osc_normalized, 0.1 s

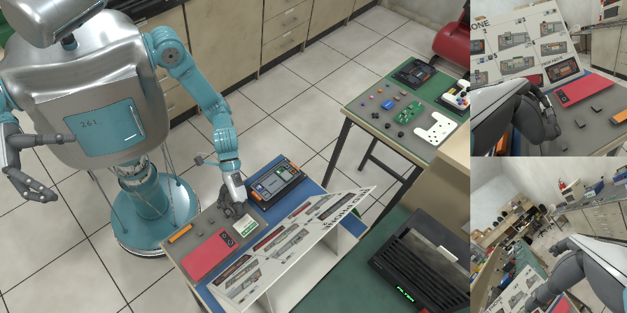R 449 -67 428, 47 85 -23, 84 -51 -19, 96, tips 15 -12 123, 21 106 124, 4 106 125. L 489 244 35, 19 -39 -90, -95 -29 -7, 10, tips 18 -29 107, 18 -63 108, 7 -44 67. Base. Camera 907 107 930, -54 22 -81, 40 91 -2

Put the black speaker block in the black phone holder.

[0.000, 0.000, 0.000, 0.000, 0.000, 0.000, -1.00, 0.000, 0.000, 0.000, 0.000, 0.000, 0.000, 0.000, 0.000, 0.000, -0.017, 0.153, -0.002, 0.003, -0.019, -0.001, 1.00, 0.000, 0.000, 0.000, -0.004, 0.008, -0.003, 0.000, -0.003, -0.008, 0.000, 0.000, 0.000]
